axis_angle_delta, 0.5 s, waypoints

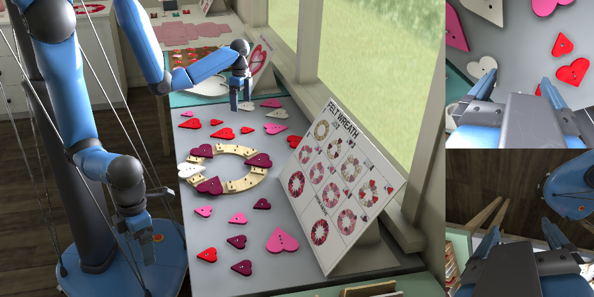R 301 -419 67, 0 0 -100, -72 70 0, 90. L 418 397 66, 0 -1 -100, -34 -94 1, 94. Base. Camera 670 -1087 795, -19 83 -53, 98 19 -4

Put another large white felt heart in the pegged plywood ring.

right position: 0.0 0.0 0.0
left position: 2.3 9.8 -2.3; rotation: 0.02 0.01 1.00 30.9
